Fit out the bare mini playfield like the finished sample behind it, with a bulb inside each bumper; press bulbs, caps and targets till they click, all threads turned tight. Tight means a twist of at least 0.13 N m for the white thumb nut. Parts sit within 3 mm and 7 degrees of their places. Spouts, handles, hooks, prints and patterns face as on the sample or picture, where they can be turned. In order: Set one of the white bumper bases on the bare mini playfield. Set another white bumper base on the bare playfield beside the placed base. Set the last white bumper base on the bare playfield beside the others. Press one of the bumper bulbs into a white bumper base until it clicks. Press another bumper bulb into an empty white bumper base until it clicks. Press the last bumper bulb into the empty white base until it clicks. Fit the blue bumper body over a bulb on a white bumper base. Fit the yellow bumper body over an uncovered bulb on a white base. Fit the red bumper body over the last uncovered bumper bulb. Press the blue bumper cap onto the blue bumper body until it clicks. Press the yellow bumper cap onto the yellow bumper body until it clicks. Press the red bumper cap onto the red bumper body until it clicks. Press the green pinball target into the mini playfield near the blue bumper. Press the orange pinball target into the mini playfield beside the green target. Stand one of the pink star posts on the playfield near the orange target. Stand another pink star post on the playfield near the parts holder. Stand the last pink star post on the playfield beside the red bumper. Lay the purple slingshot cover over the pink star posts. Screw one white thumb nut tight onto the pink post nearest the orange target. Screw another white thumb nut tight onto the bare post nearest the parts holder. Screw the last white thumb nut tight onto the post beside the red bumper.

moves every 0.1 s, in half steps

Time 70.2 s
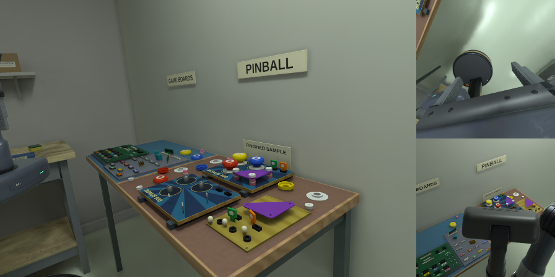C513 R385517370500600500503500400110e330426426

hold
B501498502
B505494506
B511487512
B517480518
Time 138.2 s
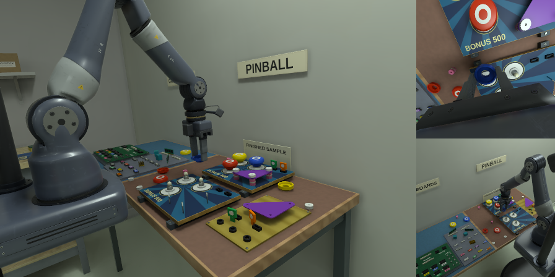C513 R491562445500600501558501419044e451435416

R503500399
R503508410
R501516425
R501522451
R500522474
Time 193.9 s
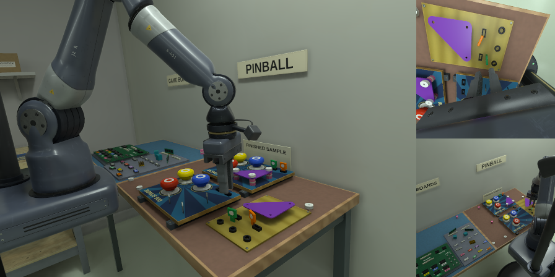C513 R510565384499600501450500413017e458440391

R516516483498534499500
R508514492501530498500
R503508497501518498500
hold
hold
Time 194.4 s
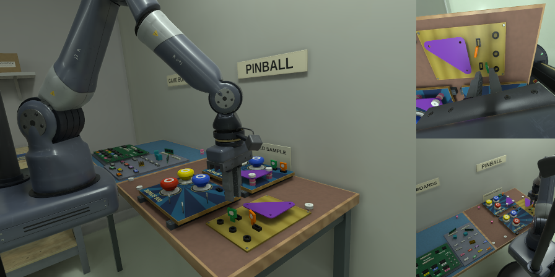C513 R512568382500600501433500426017e461443390

hold
hold
hold
R497498501
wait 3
R496518500500508500500
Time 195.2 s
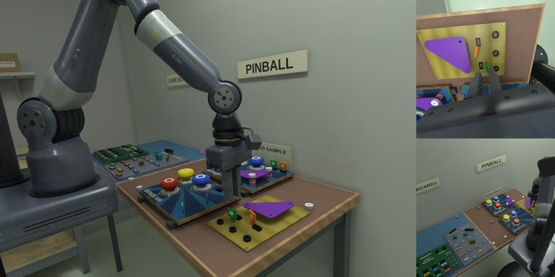C513 R512568382500600501433500426017e461442390

R492536499500514500500
R494540500500510500500
R496532498
R498524499
R498516499500500500483
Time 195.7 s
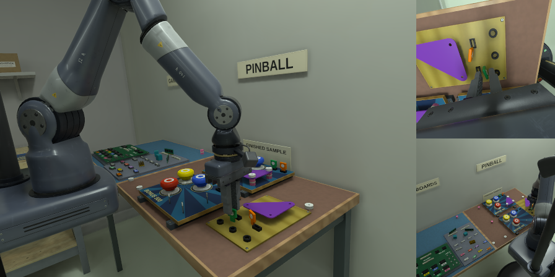C513 R511576382500600501428500430017e466447389

R500508500
R499504502
hold
R498500499
hold
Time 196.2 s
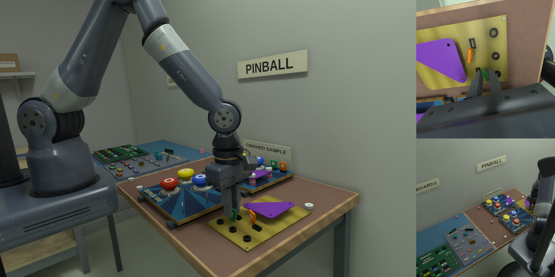C513 R511578382500600501428500430012e467448389

hold
hold
hold
R499482502
R498462504
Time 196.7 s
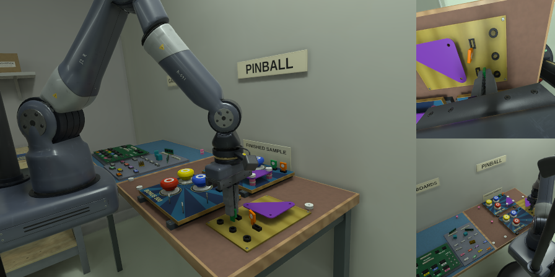C513 R511577382500600501428500430004e466447389

R494448519500502500500
R491446537500504500500
R487452564500506500500
R484464584500508500500
R482480594500510500500
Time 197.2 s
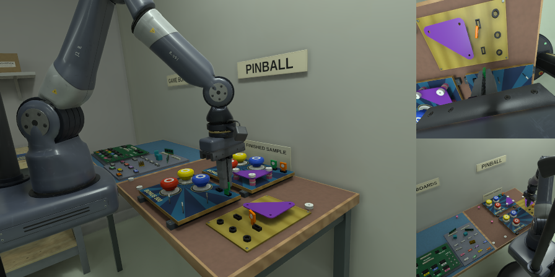C513 R509565395500600500425500434004e457439397

R481492594500510500500
R483508582500510500500
R487520568502508501500
R491526544502506501500
R494526519500506500500
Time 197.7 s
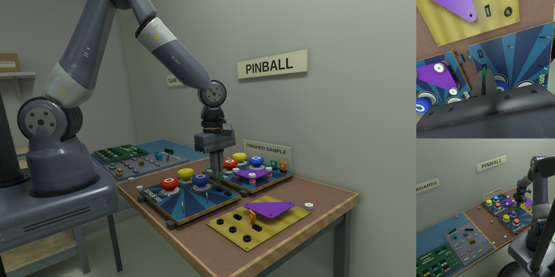C513 R505566414499600500420500440004e457439407

R498516506
hold
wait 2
R500498500
R500502500
R500508500501502498500
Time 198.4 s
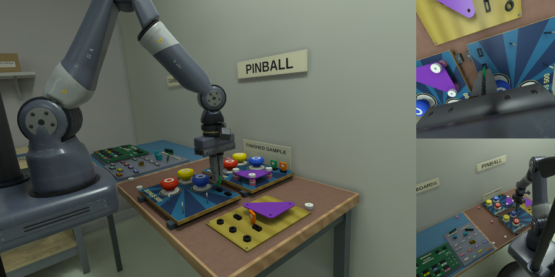C513 R504570416500600500419500441004e458440408

R501512498
R501510498
R500508500
R500506500
R498504499
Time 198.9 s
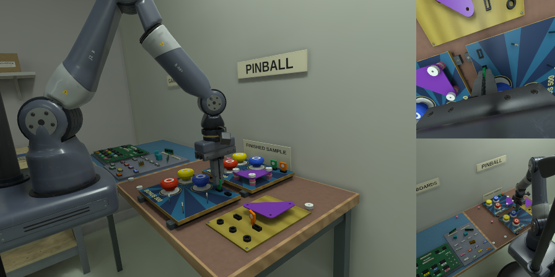C513 R505572416500600500419500442004e460442408

hold
hold
hold
R500508500
R500516500
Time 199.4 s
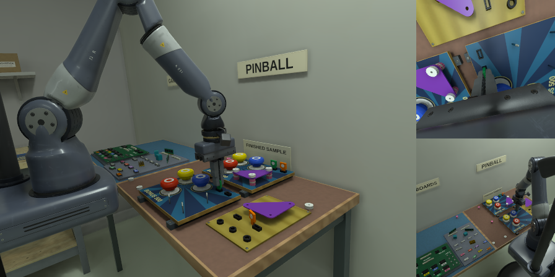C513 R505573416500600500419500442004e460442408

R500520500
R498524499
R498528499
R498532499
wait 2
R498520499
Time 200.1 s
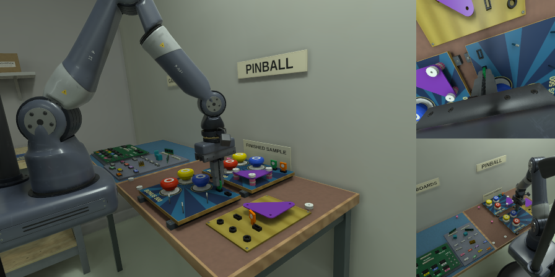C513 R505573416501600500419501442004e461443408

R498510499
R498502499
R498498499
R498496499
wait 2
R500498500
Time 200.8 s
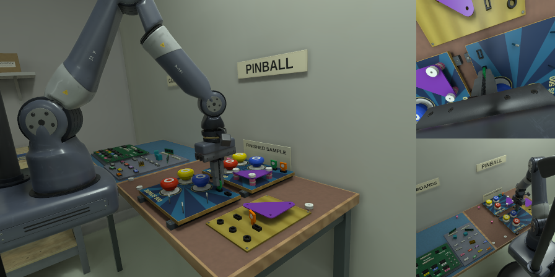C513 R505573416500600500419500442004e460442408

R500500500500500500510
hold
hold
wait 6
R499500497
hold
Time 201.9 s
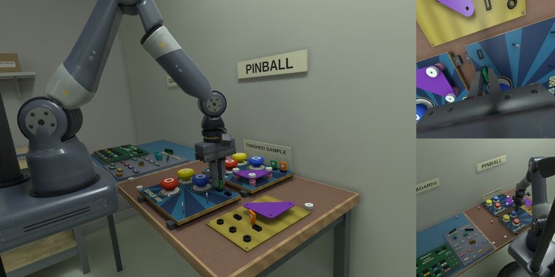C513 R505573416500600500419500442014e461442408

hold
hold
R499480497
R503464493500502500503
R513462469500506500500
R526468442500510500500
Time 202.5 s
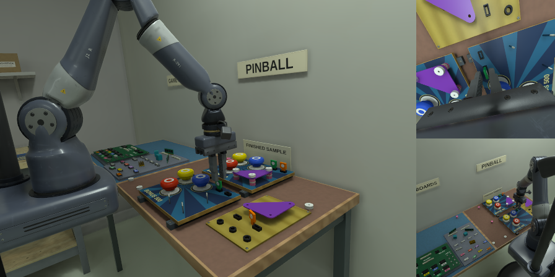C513 R506567413500600500417500444017e457440406

R536474418500516500500
R542480405500522500500
R547488398500526500500
R546494400500528500500
R541506407500528500500
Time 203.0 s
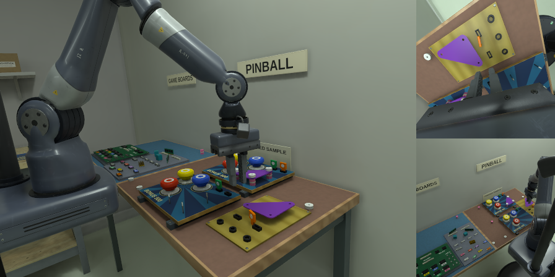C513 R518563388500600501408500462017e460442393

R535514421500526500500
R524522447497520501500
R511524472498512499500
R504516491498506499500
R501504498
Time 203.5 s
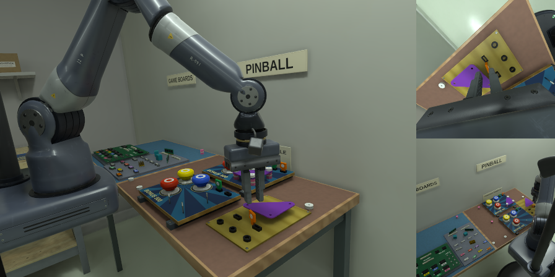C513 R523568375500600501403500477017e466448387

R497500501500500500500
hold
R498498499500498500494
R499498502500490500500
R499498502500484500500
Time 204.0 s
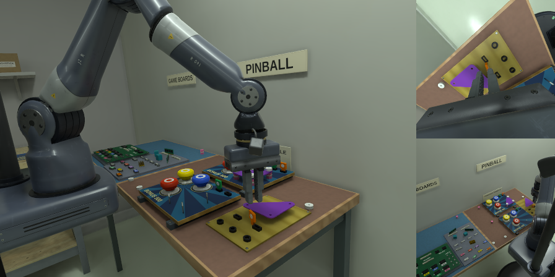C513 R523568375500600500403500474011e466448387

R497498501501488498500
hold
hold
hold
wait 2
R495518502
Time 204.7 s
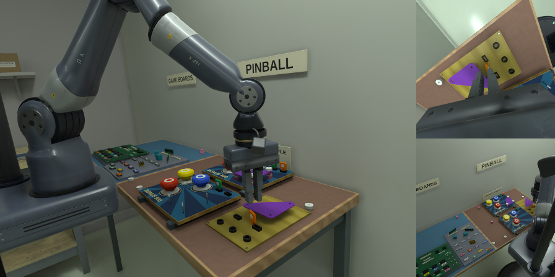C513 R523568376500600501405501469011e466447387

R491536505
R492540503
R497532501
R498524499
R500516500500500500489
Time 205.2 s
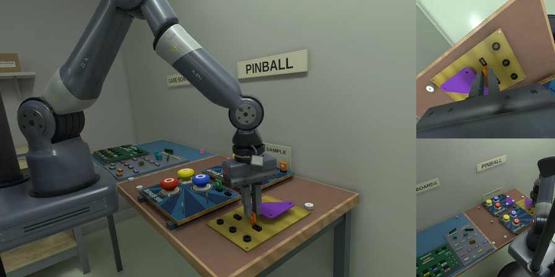C513 R522577376500600501405501469011e470452386

R498510499
hold
hold
hold
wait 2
R499484502
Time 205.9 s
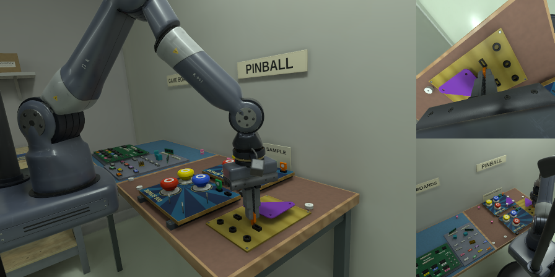C513 R522578376500600501405500469004e471452386

R498464504
R493450517498498499500
R485446535500492500500
R477450560500486500500
R470462577500482500500
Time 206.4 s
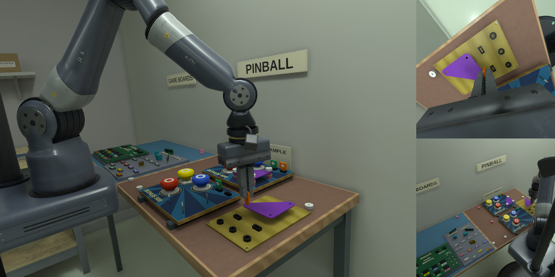C513 R519566383500600500407501464004e463444391

R465478589500480500500
R465492589502478501500
R472508579502478501500
R477520562500480500500
R483526541500484500500
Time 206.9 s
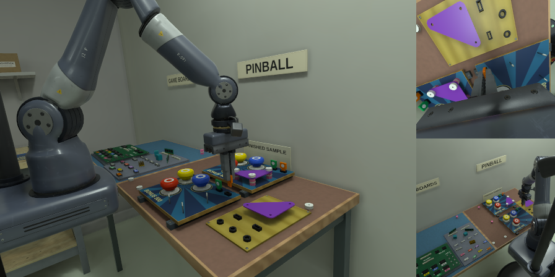C513 R511565405500600500416500446004e459440402

R492524520502490501500
R498514506502496501500
hold
hold
hold
R501506498
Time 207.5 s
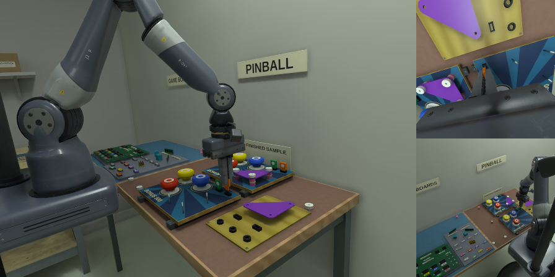C513 R510569408500600501418500442004e460442403

R501512498
R500512500
R500510500
R500508500
hold
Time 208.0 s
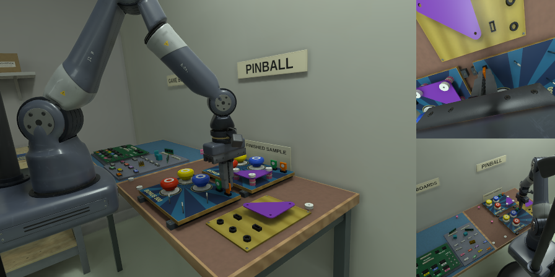C513 R511572408500600501418500442004e463444404

R498502499
hold
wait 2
R498506499
R498516499
R498522499
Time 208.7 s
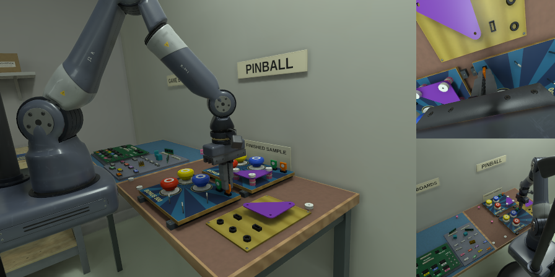C513 R511573408500600501418501442004e463444404

R498526499
R498528499
R498532499
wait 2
R498520499
R498510499
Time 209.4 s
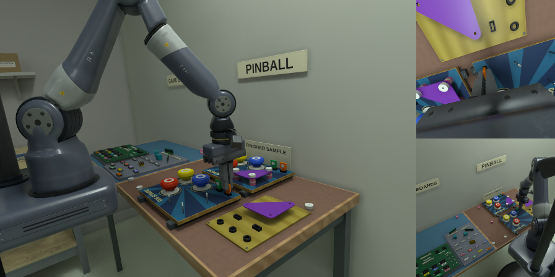C513 R511573408500600501418501442004e463444404

R498502499
R500498500
R500496500
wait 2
R500498500
R500500500500500500510
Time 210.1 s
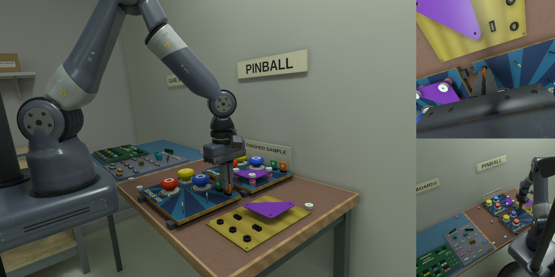C513 R511573408500600501418500442004e463444404

hold
R498500499
hold
hold
hold
R497482501
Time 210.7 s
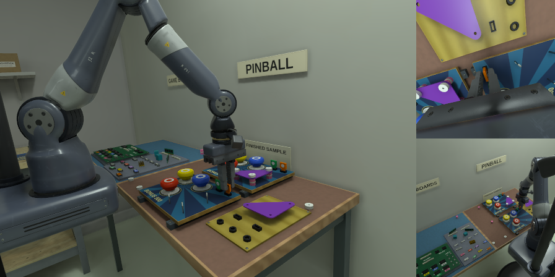C513 R511572408500600501418500442014e463444404

R498464506500498500515
R494460530500490500500
R491468559500482500500
R487476583500476500500
R483482599500474500500
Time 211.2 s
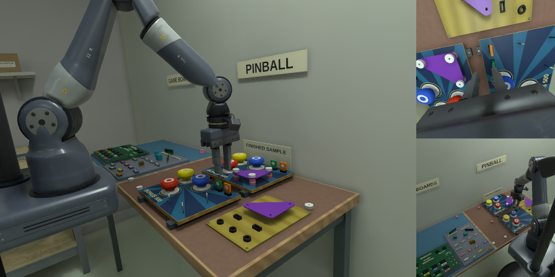C513 R508564422500600500428500431029e457440409

R482488607500472500500
R482492607500470500500
R481496609500466500500
R483498608503466499500
R482500607502466501500
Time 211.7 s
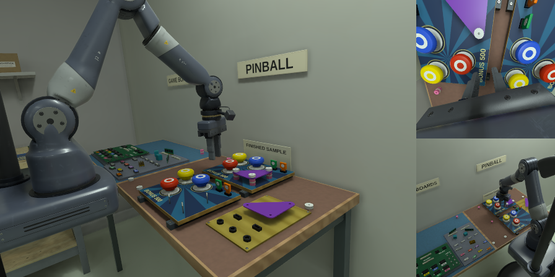C513 R503562452500600500451500413029e453441423

R483500610502464501500
R483500608502462501500
R482502607502462501500
R482504607500464500500
R483504610500462500500
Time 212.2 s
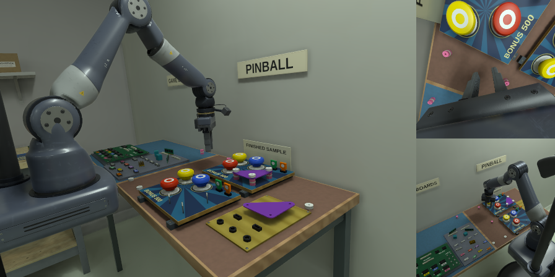C513 R499563479500600500481500402029e452447439

R483504608502462501500
R482506605503462499500
R482508605503464499500
R482508605502464501500
R482510605500466500500
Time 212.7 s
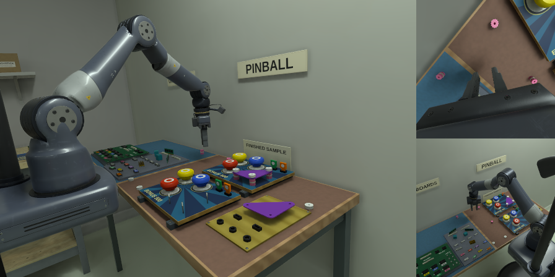C513 R494565508499600500516500401029e450458454

R482512607500466500500
R483514608502466501500
R483514603502468501500
R484518597503472499500
R487520583503474499500
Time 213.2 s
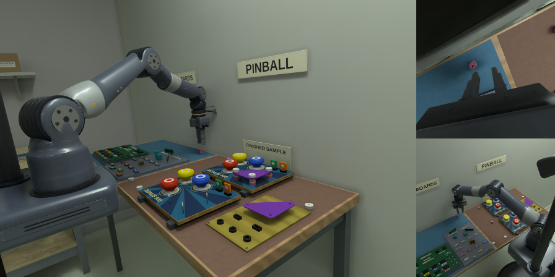C513 R489570539499600500547500412029e448478470

R491520557503476499500
R495520533500478500500
R498510514500486500500
hold
hold
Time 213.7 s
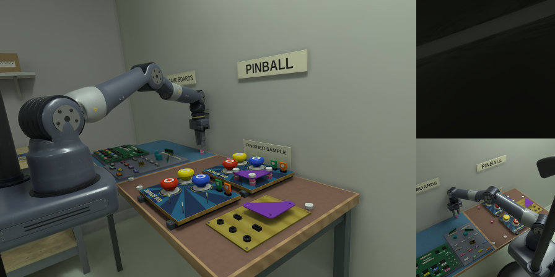C513 R487574546499600500558500419029e448490476

hold
hold
hold
R502496496
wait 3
R502512496
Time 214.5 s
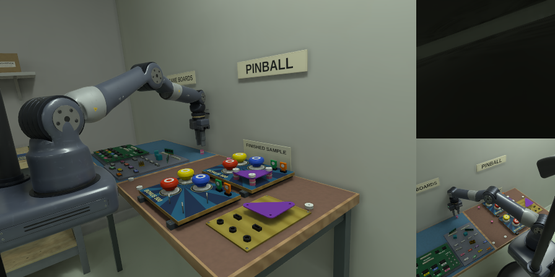C513 R488573546499600500558500419029e448490475

R502526494
R502532494
R500526496
R499518497
R499510497502500501471
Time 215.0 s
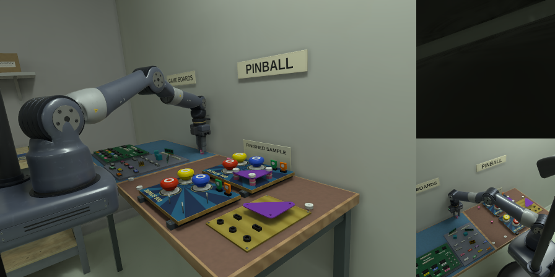C513 R488580545499600500558500419029e449493476

R499506497
hold
hold
R499502497
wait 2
R499480497
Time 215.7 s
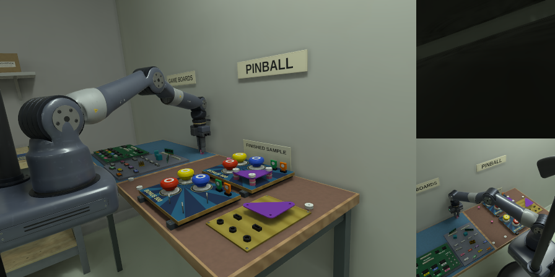C513 R488581545499600500558501419016e449494476

R500456496
R502438486
R501436470
R503442441
R503452410
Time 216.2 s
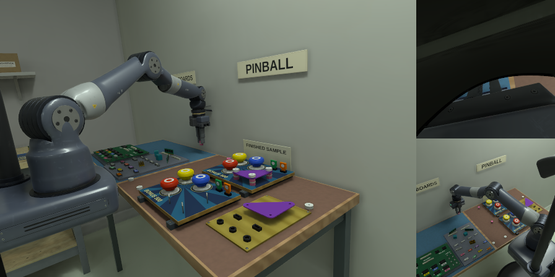C513 R489568539499600501558501419016e448478471

R503466393
R505476389498500499500
R504482387
R504484387
R504488387
